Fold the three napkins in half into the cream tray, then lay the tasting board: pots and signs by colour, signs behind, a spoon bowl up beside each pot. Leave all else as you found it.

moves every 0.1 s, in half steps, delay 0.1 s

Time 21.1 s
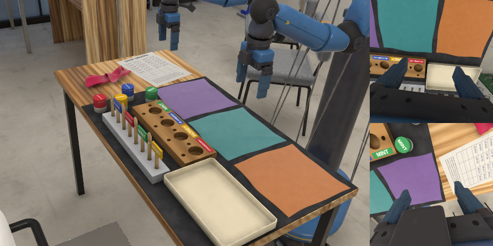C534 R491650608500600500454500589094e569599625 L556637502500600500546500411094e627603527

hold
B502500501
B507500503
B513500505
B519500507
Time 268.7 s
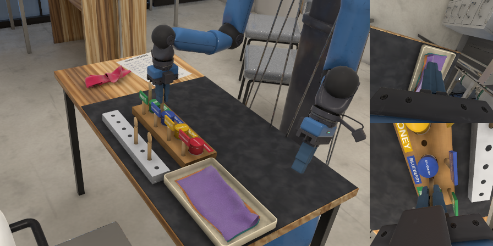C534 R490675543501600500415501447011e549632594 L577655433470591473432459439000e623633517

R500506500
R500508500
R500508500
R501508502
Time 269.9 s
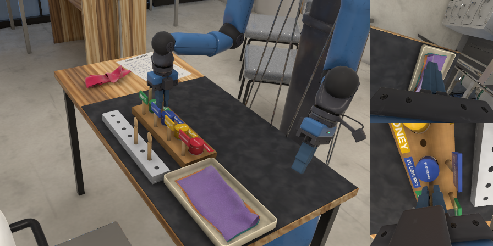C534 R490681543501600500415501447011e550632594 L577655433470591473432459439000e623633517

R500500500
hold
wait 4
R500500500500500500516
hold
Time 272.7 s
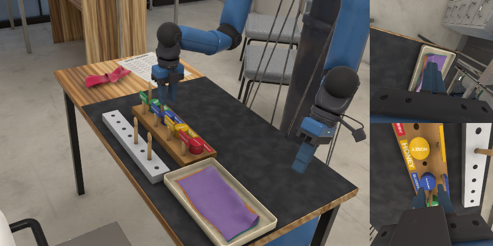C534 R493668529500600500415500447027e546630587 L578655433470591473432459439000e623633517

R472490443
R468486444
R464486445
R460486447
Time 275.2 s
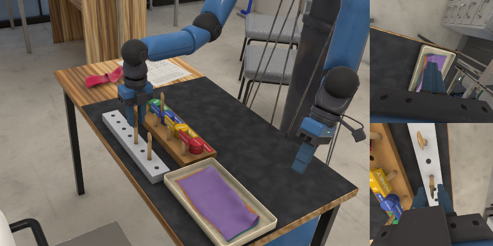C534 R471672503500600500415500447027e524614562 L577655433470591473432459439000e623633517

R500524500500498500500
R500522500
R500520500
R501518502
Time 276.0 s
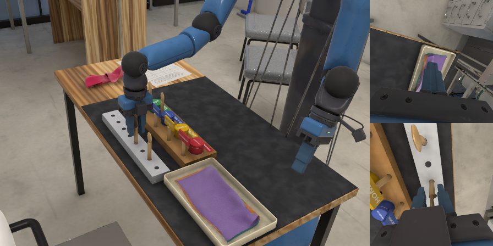C534 R471681503500600500416500446027e524613562 L577655433470591473432459439000e623633517

hold
R500500500501500502495
hold
hold
hold
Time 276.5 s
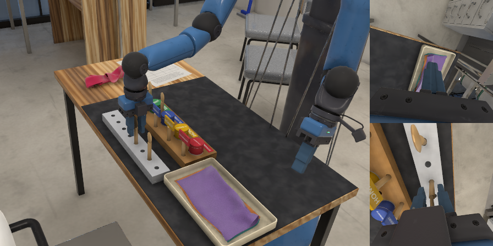C534 R471681503500600500416500446027e524613562 L577655433470591473432459439000e623633517

R500498500500500500495
hold
R500498500500500500495
hold
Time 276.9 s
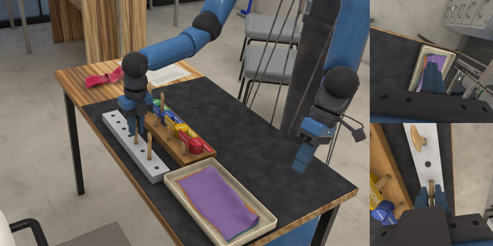C534 R471681503500600500416500446017e524613562 L577655433470591473432459439000e623633517

R500500500498500501497
hold
R501500502500500500497
R501500502502500499497
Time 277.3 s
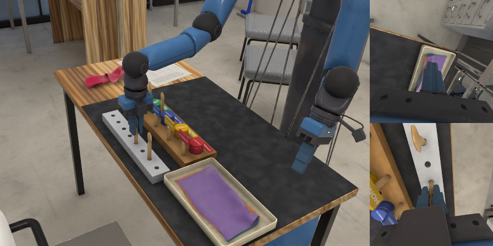C534 R471681502499600500416499446011e524614562 L577655433470591473432459439000e623633517

R500500500500500500497
hold
hold
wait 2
R500496500
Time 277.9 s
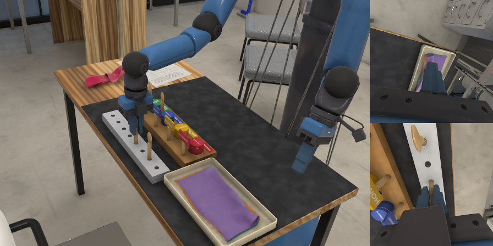C534 R471681503499600500416499446011e524614562 L577655433470591473432459439000e623633517

R501492502
R501488502500500497500
R500486500
R500482500
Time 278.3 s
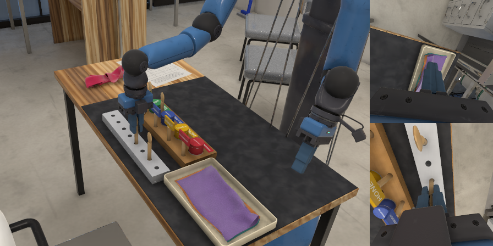C534 R471679503500600500416500446011e524614562 L577655433470591473432459439000e623633517

R500480500
R501478502
R503478500
R507480505
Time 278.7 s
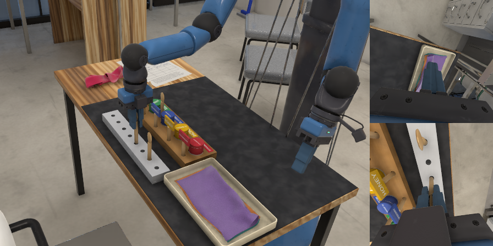C534 R471674503500600500416500446011e524614562 L577655433470591473432459439000e623633517

R514480512
R523480520
R531484526
R535490531
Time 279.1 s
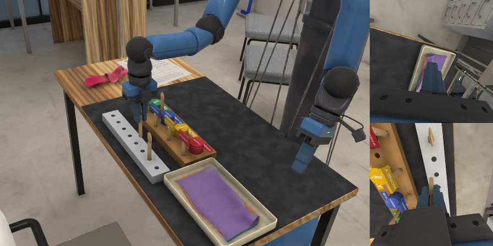C534 R475670506500600500416500446011e527617565 L577655433470591473432460439000e623633517

R537494534
R539496536
R543498535
R545498534
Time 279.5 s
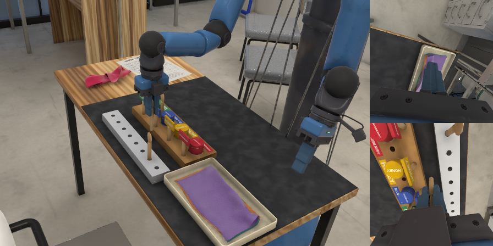C534 R484669514500600500416500446011e534623572 L577655433470591473432459439000e623633517

R545500531
R545500528
R543500525
R539502520
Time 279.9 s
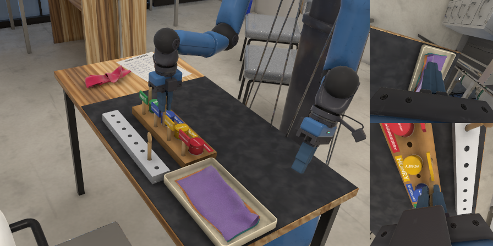C534 R494669520500600500416500446011e542628580 L577655433470591473432459439000e623633517

R535506515
R530510512
R520512509
R509512505
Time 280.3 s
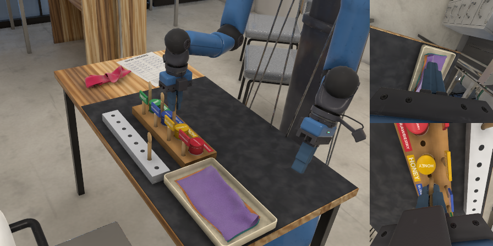C534 R501670523500600500416500446011e547630585 L577655433470591473432459439000e623633517

R504512502
R501512502
R500508500
R500504500
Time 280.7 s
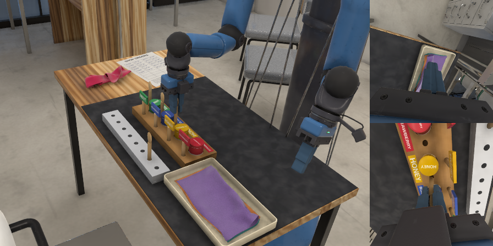C534 R502673524500600500416500446011e548631587 L577655433470591473432459439000e623633517

hold
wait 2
R498502501
hold
R498504501
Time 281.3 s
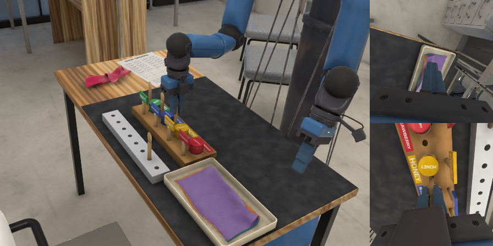C534 R502674524500600500416500446011e548631587 L577655433470591473432459439000e623633517

R497506500
R500508500
R500506500
R500508500
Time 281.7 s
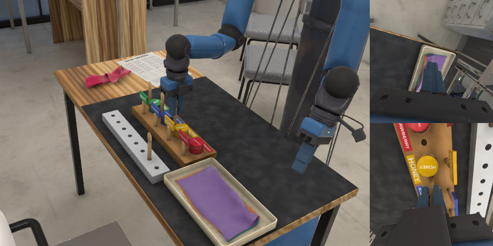C534 R501675524500600500416500446011e548631587 L577655433470591473432459439000e623633517

R500508500
R500508500
R500508500
R500506500
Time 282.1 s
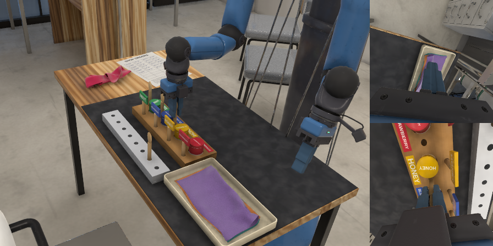C534 R501677524500600500416500446011e549631587 L577655433470591473432459439000e623633517

R501506502
R501508502
R500508500
R500508500
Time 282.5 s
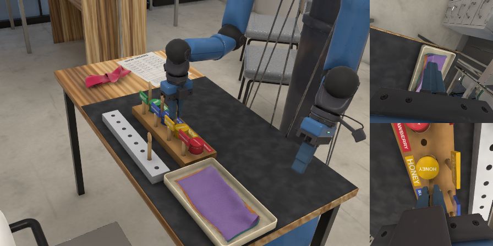C534 R501679524500600500416500446011e549631587 L577655433470591473432459439000e623633517

R500508500
R500508500
R500506500
R500504500
